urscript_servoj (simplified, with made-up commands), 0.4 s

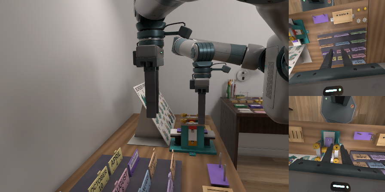R joints 103 4 -94 125 -81 80 115, 354 69 139, 0 0 -100, -9 100 0, 31. L joints 125 66 -108 126 -71 93 -111, 450 349 238, 0 -1 -100, -18 98 -1, 33. Torso joints 662. Camera 281 793 363, 39 -90 -17, -92 -39 -3
right: servoj([1.8041, 0.0668, -1.6466, 2.1862, -1.4136, 1.3909, 2.0037])
right: rq_move(194)
left: servoj([2.1831, 1.1485, -1.8837, 2.1959, -1.2332, 1.6255, -1.9415])
left: rq_move(190)
set_torso([0.662])

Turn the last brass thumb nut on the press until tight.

right: servoj([1.7427, 0.0686, -1.5927, 2.1852, -1.4366, 1.4699, 0.9562])
